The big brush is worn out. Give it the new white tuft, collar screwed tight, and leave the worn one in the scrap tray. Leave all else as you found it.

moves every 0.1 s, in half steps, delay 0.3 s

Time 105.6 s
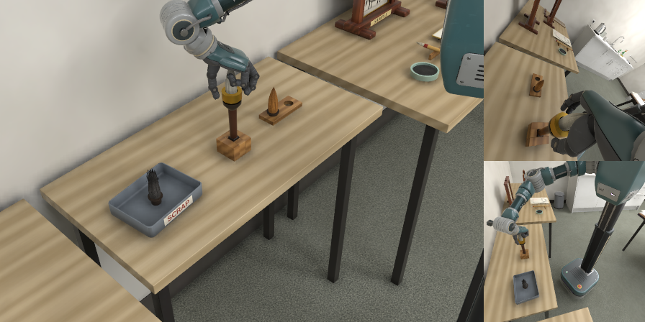C540 R485677517500600500591500542055t515512625i524582625m506582626r491540566l479539560e535599522

R501498496500396500500
R503500494498394500500
R503498494498394500500
R503498496500396502500
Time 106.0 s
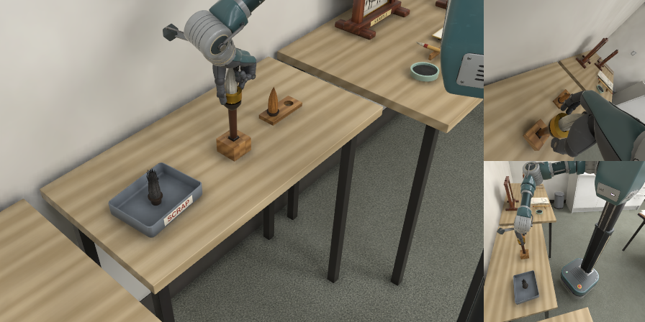C540 R484678517500600500535500594055t515512625i524582625m506582626r491540566l479539560e540592529

R501498496500396502500
R501498496498398502500
R500498498498412500500
R502498498500428500500e549490521
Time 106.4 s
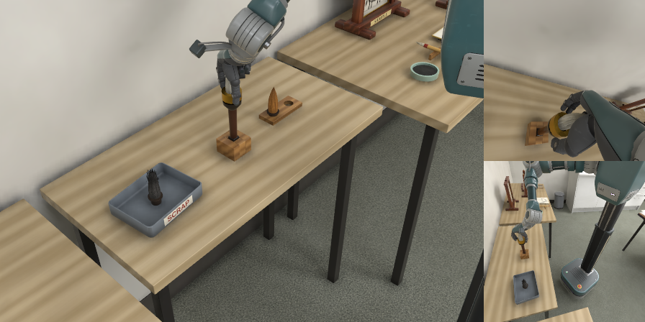C540 R484678517500600500459500591055t515512625i524582625m506582626r491540566l479539560e550586538

R500498498500450502500
R500500498500470502500e529508509
R500498500500486502500
hold
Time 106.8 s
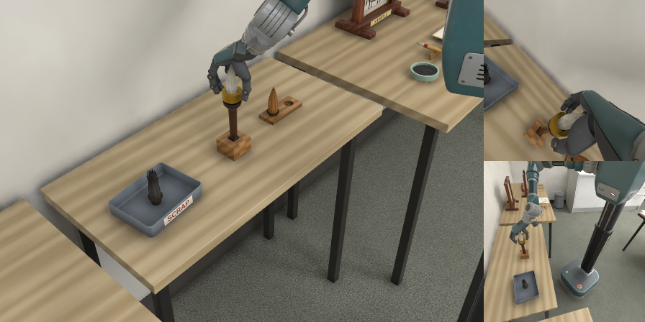C540 R484677517501600500412500547055t515512625i524582625m506582626r491540566l479539560e562581544

hold
R501500496
hold
hold
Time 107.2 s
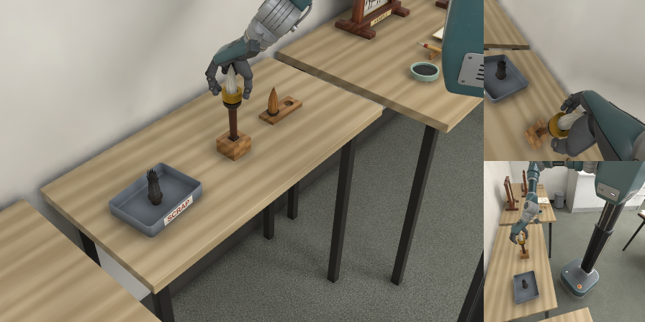C540 R484677517500600500406500534055t515512625i524582625m506582626r491540566l479539560e566582545

R502498498500502500500t500503500i500497500m500497500
R502498498500504500500t500508500i500492500m500491500
R500500498500506500500t500512500i500488500m500487500
R501500496500510500500t500504500i500496500m500499499
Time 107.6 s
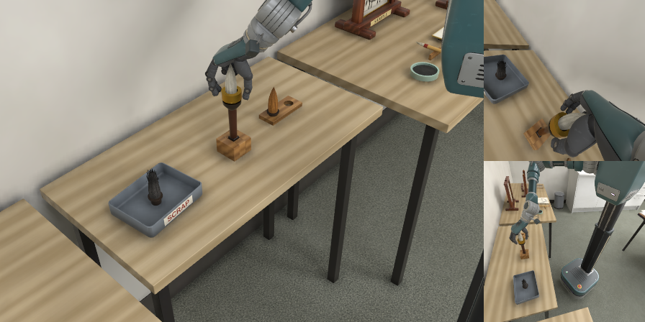C540 R484678517500600500406500534055t515512625i524582625m506582626r491540566l479539560e566582545

R501498496500516500500t501512498i499496499m500495498r500500499l500500499
R501498496500522500500t503528492i498489497m500488495r500500497l500500498
R500498498500536500500t504541485i498480495m499480493l500500497
R500498498500552498500r500500497
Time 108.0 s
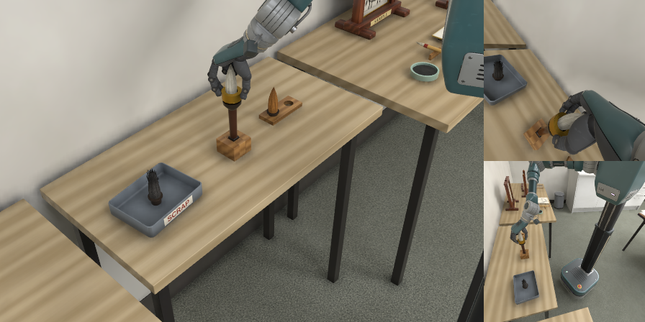C540 R484678517500600500408500538042t515517625i524574626m506574626r491540566l479539560e565582545

R500498500502574498500t505540484i498477494m499478492r500500497l501501497
R500498500502592498500e440524469
R500498498502600500500t505539485i497478494r499500497l501501498
R500498500502602500500t505538486i496479495m500479493l500500498
